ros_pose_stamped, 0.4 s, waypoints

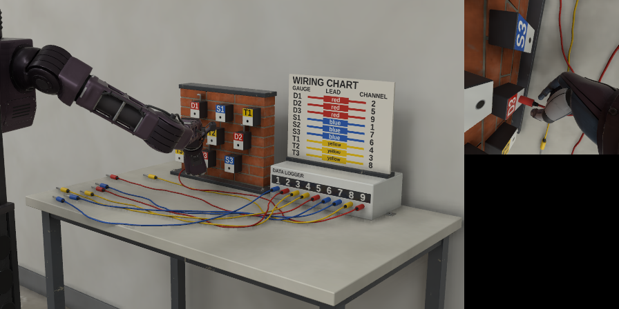R 605 -299 63, 78 52 -35, -14 -40 -90, 11, tips 12 22 105, 13 56 105, 5 36 62, -8 34 55, -18 32 50. Base. Camera -1294 -1158 561, 91 35 -22, 36 -93 0
pose: {position: {x: 0.6050, y: -0.2988, z: 0.0630}, orientation: {x: -0.768, y: 0.290, z: -0.334, w: 0.463}}
gripper: {position: 0.0114}
thumb: {thumb_x: 0.0124, thumb_y: 0.0221, thumb_z: 0.1047}
index: {index_x: 0.0126, index_y: 0.0562, index_z: 0.1052}
middle: {middle_x: 0.0052, middle_y: 0.0361, middle_z: 0.0621}
ring: {ring_x: -0.0082, ring_y: 0.0342, ring_z: 0.0546}
little: {little_x: -0.0179, little_y: 0.0324, little_z: 0.0496}
base: {forward: 0.0000, left: 0.0000, turn_left: 0.000}

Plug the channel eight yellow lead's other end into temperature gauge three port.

pose: {position: {x: 0.5803, y: -0.3100, z: 0.0737}, orientation: {x: -0.768, y: 0.290, z: -0.334, w: 0.463}}
gripper: {position: 0.0115}
thumb: {thumb_x: 0.0130, thumb_y: 0.0218, thumb_z: 0.1042}
index: {index_x: 0.0127, index_y: 0.0568, index_z: 0.1052}
middle: {middle_x: 0.0051, middle_y: 0.0361, middle_z: 0.0622}
ring: {ring_x: -0.0082, ring_y: 0.0343, ring_z: 0.0549}
little: {little_x: -0.0173, little_y: 0.0321, little_z: 0.0497}
base: {forward: 0.0002, left: 0.0000, turn_left: 0.000}
